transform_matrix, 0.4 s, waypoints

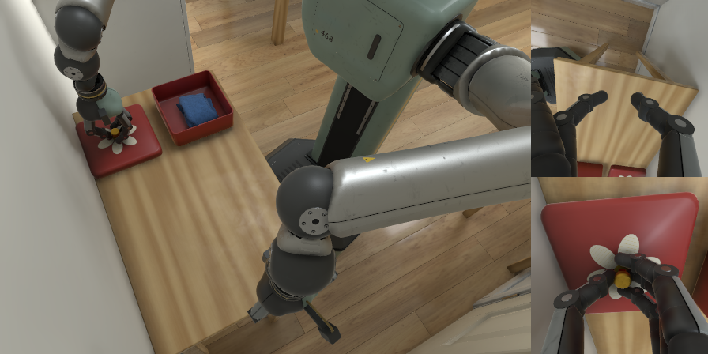R 595 -290 38, 0 0 -100, -97 26 0, 11, tips 0 -13 144, 23 3 145, 0 16 147, -23 3 144. L 592 271 151, 0 0 -100, 99 -13 0, 28, tips 0 23 145, 23 -99 133, 0 -23 147, -23 -99 133. Base. Camera 721 307 784, -38 -31 -87, -73 68 7
right matrix: -0.258 -0.966 0.001 0.595 -0.966 0.258 -0.002 -0.290 0.001 -0.002 -1.000 0.038; gripper: 0.011; thumb: 0.000 -0.013 0.144; index: 0.023 0.003 0.145; middle: 0.000 0.016 0.147; ring: -0.023 0.003 0.144
left matrix: 0.126 0.992 -0.001 0.592 0.992 -0.126 0.000 0.271 0.000 -0.001 -1.000 0.151; gripper: 0.028; thumb: 0.000 0.023 0.145; index: 0.023 -0.099 0.133; middle: 0.000 -0.023 0.147; ring: -0.023 -0.099 0.133
base: 0.000 0.000 0.000

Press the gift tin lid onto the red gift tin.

right matrix: -0.258 -0.966 0.005 0.594 -0.966 0.258 -0.002 -0.290 0.001 -0.005 -1.000 0.080; gripper: 0.000; thumb: 0.000 -0.005 0.141; index: 0.023 0.003 0.144; middle: 0.000 0.007 0.144; ring: -0.023 0.002 0.144
left matrix: 0.126 0.992 -0.001 0.592 0.992 -0.126 -0.001 0.272 -0.001 -0.001 -1.000 0.151; index: 0.023 -0.102 0.129; ring: -0.023 -0.102 0.129
